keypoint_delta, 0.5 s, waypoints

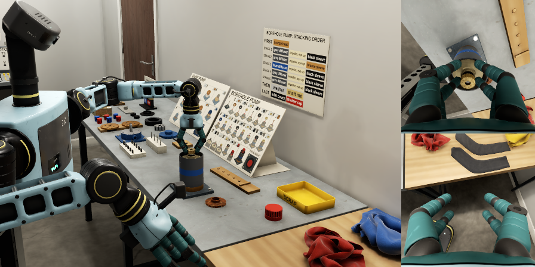R -24 467 724, 62 77 18, 27 0 -96, 56, tips 19 -36 131, 19 36 131, -19 36 131, -19 -36 131. L -32 549 1556, 0 100 0, 100 0 4, 21, tips 19 18 131, 19 -19 131, -19 -20 132, -19 20 131. Base. Camera 708, 0 30 95, 100 0 0

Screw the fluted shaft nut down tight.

R500500500499500505502500496t500500500i500501500m500501500r500500500 L508500499493499485507500515i500500500m500514495r500488496 B500500500
